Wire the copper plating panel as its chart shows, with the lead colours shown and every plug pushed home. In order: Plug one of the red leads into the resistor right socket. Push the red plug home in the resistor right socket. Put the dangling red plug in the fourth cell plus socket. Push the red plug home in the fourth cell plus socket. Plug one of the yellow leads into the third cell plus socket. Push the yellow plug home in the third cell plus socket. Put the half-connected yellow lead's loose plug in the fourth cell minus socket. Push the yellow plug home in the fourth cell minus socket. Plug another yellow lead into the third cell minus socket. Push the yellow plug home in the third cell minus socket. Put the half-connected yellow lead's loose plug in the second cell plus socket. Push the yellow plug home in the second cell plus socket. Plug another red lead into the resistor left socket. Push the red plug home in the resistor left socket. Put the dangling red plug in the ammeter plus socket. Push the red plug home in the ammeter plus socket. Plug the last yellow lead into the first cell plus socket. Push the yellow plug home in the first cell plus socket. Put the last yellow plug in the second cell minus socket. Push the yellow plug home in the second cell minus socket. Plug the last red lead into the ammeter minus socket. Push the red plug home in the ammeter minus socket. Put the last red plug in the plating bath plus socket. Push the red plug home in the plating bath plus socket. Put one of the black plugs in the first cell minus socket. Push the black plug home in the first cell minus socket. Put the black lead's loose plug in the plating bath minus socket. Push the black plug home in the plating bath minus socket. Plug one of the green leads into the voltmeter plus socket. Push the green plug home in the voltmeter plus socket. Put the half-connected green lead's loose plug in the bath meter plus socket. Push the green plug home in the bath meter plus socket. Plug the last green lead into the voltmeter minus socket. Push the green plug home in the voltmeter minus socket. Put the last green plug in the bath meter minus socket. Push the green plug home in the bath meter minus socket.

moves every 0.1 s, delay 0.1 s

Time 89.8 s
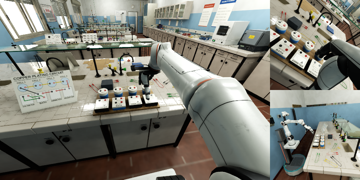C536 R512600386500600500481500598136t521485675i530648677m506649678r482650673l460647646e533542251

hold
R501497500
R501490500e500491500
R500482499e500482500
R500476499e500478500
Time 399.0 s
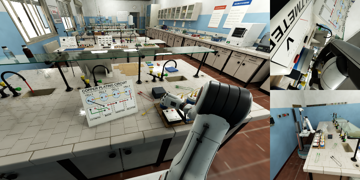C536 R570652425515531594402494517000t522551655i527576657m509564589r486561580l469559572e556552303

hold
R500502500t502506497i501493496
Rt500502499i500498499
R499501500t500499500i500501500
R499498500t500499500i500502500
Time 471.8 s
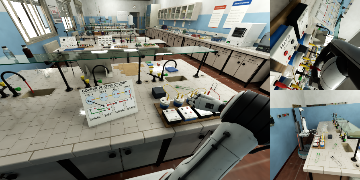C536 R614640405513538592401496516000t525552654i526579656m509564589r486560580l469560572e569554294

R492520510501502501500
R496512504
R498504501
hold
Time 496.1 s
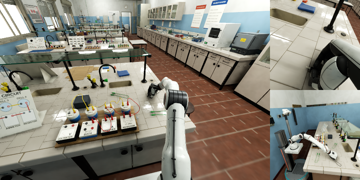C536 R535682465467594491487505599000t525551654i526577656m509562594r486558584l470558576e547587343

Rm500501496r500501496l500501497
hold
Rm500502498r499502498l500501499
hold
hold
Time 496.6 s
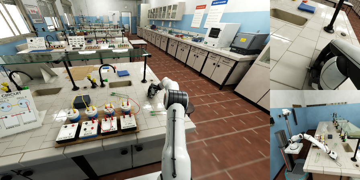C536 R535682465467594491487505599000t525551654i526577656m509564589r486560580l469559573e547587343

R500493499r500502499
R500486499500499499500
R499474499501499496500
R498464499503498494500t501506498i501495498
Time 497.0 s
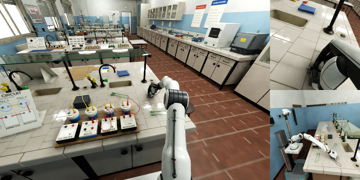C536 R535675465470595492486504599000t524551654i526577656m509564589r486561580l469559573e546584341

R497449499505496489500t501505498l500500499
R497441498505494485500
R496435497506493482500t501506497i501494496
R496436497507493480500t500507497i501493496l501500500
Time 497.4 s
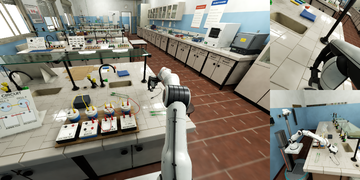C536 R535654465489599498479500598000t525551654i526577657m509564589r486562579l468559572e541572334

R495436497508493480500t501508497i502492496
R495437497507492480500
R496437497507492479500t501509496i502491496
R496437497507493479500
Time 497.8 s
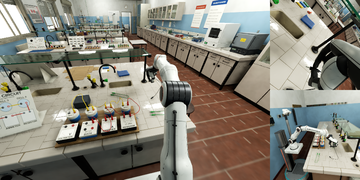C536 R535623466522597512466496594000t525551655i527577657m509564589r486562579l469559572e534563325

R496437496508493480500
R497438496508493480500
R497438496508493479500t500508496i500493496
R497439496509493479500t500509496i501492495
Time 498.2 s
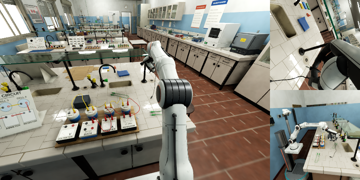C536 R535599466544586526456496590000t525551655i527577657m509564589r486562579l469559572e529557318

R498441496510492479500
R500443496512492479500t500508496i501493496
R500448496513493480500t500509496i501492496
R499452496513493481500t500508496i501493496
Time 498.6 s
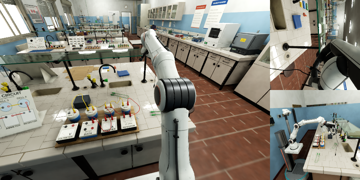C536 R535573466563563546444496583000t525551655i526576657m509564589r486562579l469559572e527552309

R498460497511494484500t500507497i501494497
R499468497509495487500t500506497
R499476497508495489500t500507497
R499481497506496492500t500504498i501496498
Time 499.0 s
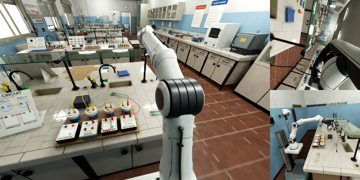C536 R535557466570541559437497577000t525551655i526577657m509564589r486562579l469559572e527548302

R500489497503498496500
Rr500499500l501500501
Rm500500501r500499501
R501499499
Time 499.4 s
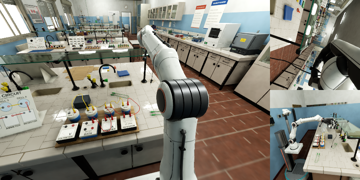C536 R535555465570537561435497576000t525551655i527577657m509564589r486561580l469559572e527548301

hold
hold
B500503500
B500508500
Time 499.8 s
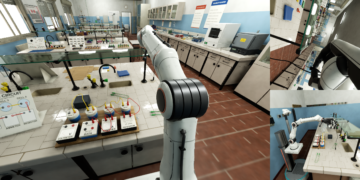C536 R535555465570537561435497576000t525551655i527577657m509564590r486561580l469559573e527548301

B500514500
B500519500
B500525500
B500530500
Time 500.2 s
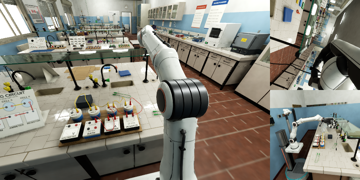C536 R534555465570537561435497576000t525551655i527577657m509564590r486561580l469559573e527548301

B500535500
B500540500
B500545500
B500549500
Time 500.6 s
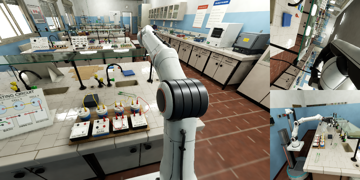C536 R534555465570537561435497576000t525551655i527577657m509564590r486561580l469559573e527548301

B499552500
B499556500
B500560500
B500563500
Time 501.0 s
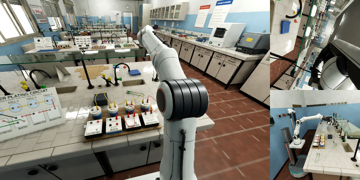C536 R535554465570537561435497576000t525551655i527577657m509564590r486561580l469559573e527548301

B500567500
B500568500
B500571500
B499572501
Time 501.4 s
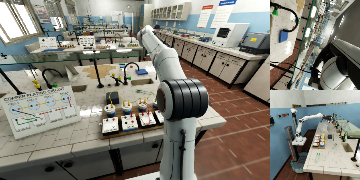C536 R535554465570537561435497576000t525551655i527577657m509564590r486561580l469559573e527548301

B499573501
B500574500
B500573500
B500572500
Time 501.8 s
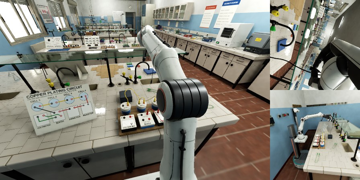C536 R535554465570537561435497576000t525551655i527577657m509564590r486561580l469559573e527548301

B500572500
B500572500
B500570500
B500569500
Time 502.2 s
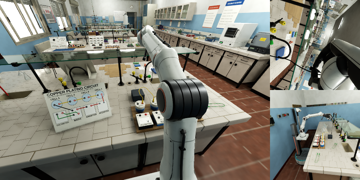C536 R535554465570537561435497576000t525551655i527577657m509564590r486561580l469559573e531548302

B499565500
B499562500
B500558500
B500556500
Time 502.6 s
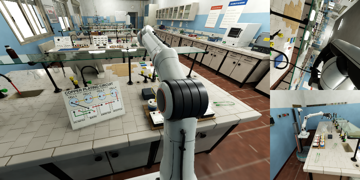C536 R535554465570537561435497576000t525551655i527577657m509564590r486561580l469559573e527548301

B500553500
B500549500
B500543500
B500538501
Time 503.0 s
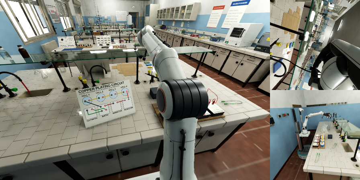C536 R535554465570537561435497576000t525551655i527577657m509564590r486561580l469559573e527548301

B500534501
B500529500
B500524500
B500518500
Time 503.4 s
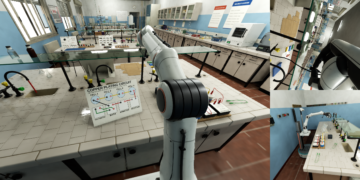C536 R535554465570537561435497576000t525551655i527577657m509564590r486561580l469559573e528548301

B500512500
R502499499 B500507500
hold
hold
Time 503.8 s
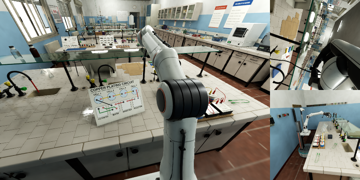C536 R535554465570537561435497576000t525551655i527577657m509564590r486561580l469559573e527548301

hold
hold
hold
hold
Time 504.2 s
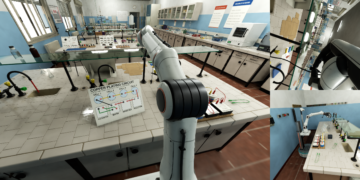C536 R535554465570537561435497576000t525551655i527577657m509564590r486561580l469559573e527548301

hold
hold
hold
hold
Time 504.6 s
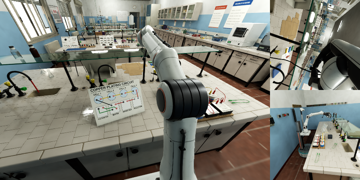C536 R535554465570537561435497576000t525551655i527577657m509564590r486561580l469559573e527548301

hold
hold
hold
hold
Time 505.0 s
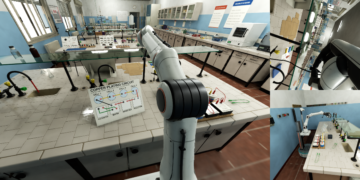C536 R534554465570537561435497576000t525551655i527577657m509564590r486561580l469559573e527548301

hold
hold
hold
hold
